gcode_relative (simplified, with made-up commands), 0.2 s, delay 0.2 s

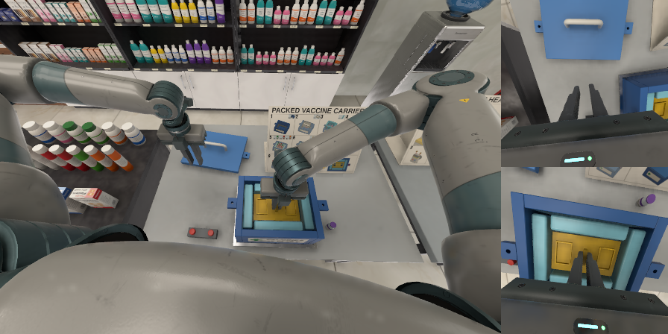R 338 -43 113, 0 0 -100, 15 -99 0, 9. L 433 277 178, 0 0 -100, 15 -99 0, 23. Base. Camera 123 14 694, 52 9 -85, 18 -98 0

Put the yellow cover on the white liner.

T1 G91 G1 X0.0 Y0.0 Z0.0 A-0.1 B-0.2 C0.0 S24.1
